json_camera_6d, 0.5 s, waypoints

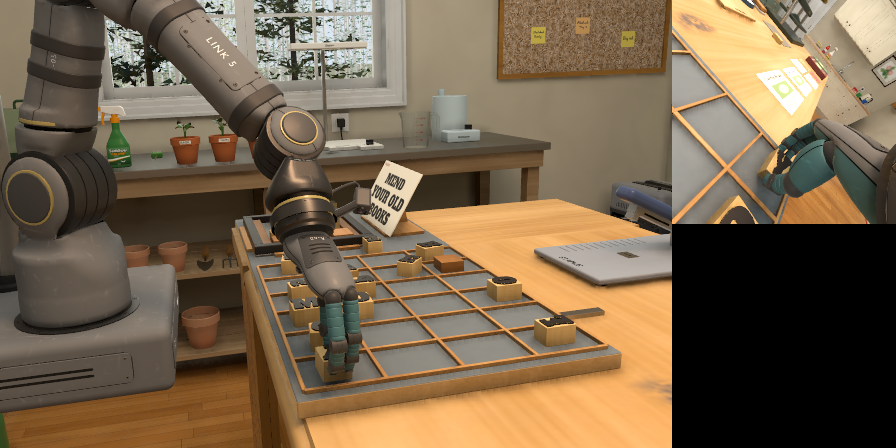R 0 122 589, 4 97 23, 28 21 -94, 29, tips 13 19 105, 18 60 105, 4 61 105. Base. Camera 297, -4 -97 -23
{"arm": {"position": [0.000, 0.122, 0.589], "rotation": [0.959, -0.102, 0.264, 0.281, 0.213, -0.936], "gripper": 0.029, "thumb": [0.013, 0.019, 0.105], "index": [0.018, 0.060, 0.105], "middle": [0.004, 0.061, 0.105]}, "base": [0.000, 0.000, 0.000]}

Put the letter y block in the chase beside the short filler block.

{"arm": {"position": [-0.002, 0.068, 0.586], "rotation": [0.957, -0.104, 0.272, 0.289, 0.213, -0.933], "gripper": 0.015, "thumb": [0.014, 0.032, 0.101], "index": [0.018, 0.051, 0.103], "middle": [0.004, 0.056, 0.104]}, "base": [0.000, 0.000, 0.000]}
